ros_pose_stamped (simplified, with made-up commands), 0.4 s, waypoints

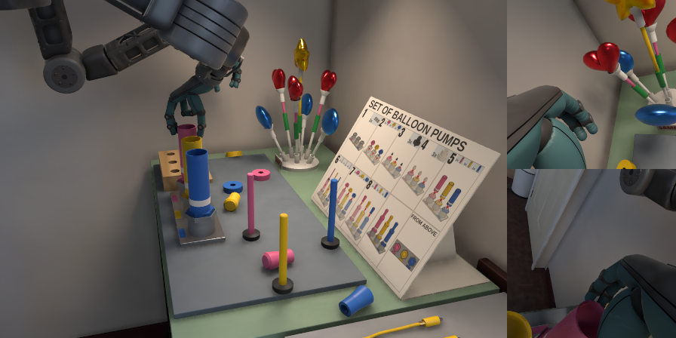R 329 117 962, 1 0 -100, -74 67 0, 55, tips 15 12 124, 24 82 126, 6 81 125, -10 40 66. L 477 350 1014, 0 -1 -100, -81 -58 0, 56, tips 15 -11 125, 23 -82 126, 6 -83 125, -10 -40 66. Base. Camera 209 -912 1285, 25 89 -38, 96 -27 -1
right_pose: {position: {x: 0.3292, y: 0.1171, z: 0.9615}, orientation: {x: -0.408, y: 0.913, z: -0.001, w: 0.003}}
right_gripper: {position: 0.0547}
right_thumb: {thumb_x: 0.0149, thumb_y: 0.0119, thumb_z: 0.1244}
right_index: {index_x: 0.0242, index_y: 0.0817, index_z: 0.1258}
right_middle: {middle_x: 0.0063, middle_y: 0.0815, middle_z: 0.1252}
right_ring: {ring_x: -0.0098, ring_y: 0.0399, ring_z: 0.0659}
left_pose: {position: {x: 0.4772, y: 0.3503, z: 1.0144}, orientation: {x: 0.889, y: -0.458, z: 0.000, w: 0.003}}
left_gripper: {position: 0.0563}
left_thumb: {thumb_x: 0.0150, thumb_y: -0.0110, thumb_z: 0.1248}
left_index: {index_x: 0.0235, index_y: -0.0821, index_z: 0.1255}
left_middle: {middle_x: 0.0058, middle_y: -0.0825, middle_z: 0.1249}
left_ring: {ring_x: -0.0099, ring_y: -0.0401, ring_z: 0.0659}
base: {forward: 0.0000, left: 0.0000, turn_left: 0.000}

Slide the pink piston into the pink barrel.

right_pose: {position: {x: 0.3288, y: 0.1177, z: 0.9617}, orientation: {x: -0.698, y: 0.716, z: -0.005, w: 0.003}}
right_thumb: {thumb_x: 0.0149, thumb_y: 0.0120, thumb_z: 0.1244}
right_index: {index_x: 0.0242, index_y: 0.0816, index_z: 0.1258}
right_middle: {middle_x: 0.0063, middle_y: 0.0818, middle_z: 0.1251}
right_ring: {ring_x: -0.0098, ring_y: 0.0400, ring_z: 0.0657}
left_pose: {position: {x: 0.4771, y: 0.3506, z: 1.0145}, orientation: {x: 0.889, y: -0.458, z: 0.001, w: 0.003}}
left_gripper: {position: 0.0568}
left_thumb: {thumb_x: 0.0149, thumb_y: -0.0111, thumb_z: 0.1248}
left_index: {index_x: 0.0235, index_y: -0.0820, index_z: 0.1255}
left_middle: {middle_x: 0.0058, middle_y: -0.0830, middle_z: 0.1248}
left_ring: {ring_x: -0.0099, ring_y: -0.0401, ring_z: 0.0654}
